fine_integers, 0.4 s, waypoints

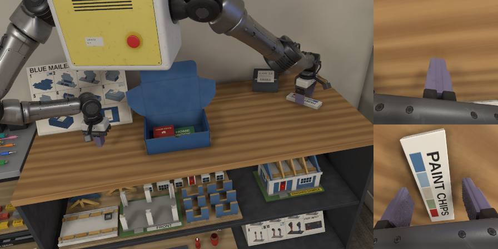R 471 -597 28, 0 0 -100, -83 55 0, 74. L 59 211 57, 0 0 -100, 0 100 0, 0. Base. Camera -866 -370 824, 79 19 -58, 18 -98 -9
47057,-59652,2800,-14834,27686,72,7445,5943,21092,5733,0,31407,49,0,0,0,0

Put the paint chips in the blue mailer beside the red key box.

46978,-59690,1641,-14842,27694,54,7445,5957,21062,5715,0,31408,43,39,4,1,2
